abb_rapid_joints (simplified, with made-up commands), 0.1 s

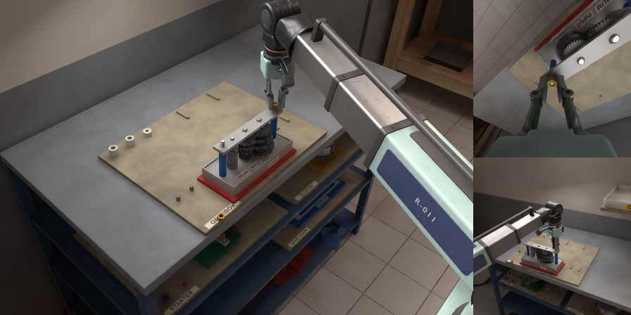R joints 19 101 120 120 -2 -100 15, 700 -235 168, 0 -4 -100, 58 82 -3, 16. Torso joints 614. Base. Camera 125 540 826, 50 -56 -66, -73 -68 1
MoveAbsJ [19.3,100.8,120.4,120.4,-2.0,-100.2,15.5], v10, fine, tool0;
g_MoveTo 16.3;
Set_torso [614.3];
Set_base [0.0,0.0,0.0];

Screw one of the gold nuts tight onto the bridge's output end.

MoveAbsJ [19.2,100.8,120.3,120.3,-2.5,-99.9,52.0], v20, fine, tool0;
g_MoveTo 7.7;
